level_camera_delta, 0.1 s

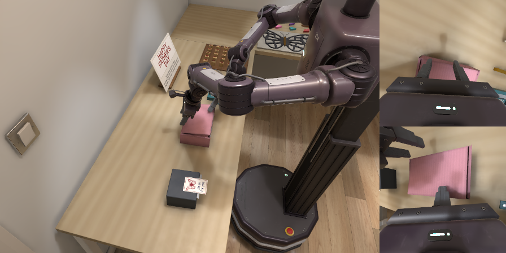R 116 843 889, -48 83 -28, 8 36 93, 0. L -12 832 822, -29 95 14, 1 -14 99, 53. Base. Camera 939, 2 74 68, 100 -2 0

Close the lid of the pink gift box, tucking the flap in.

R500512500499500498501 L527500453518480509495 B500500500
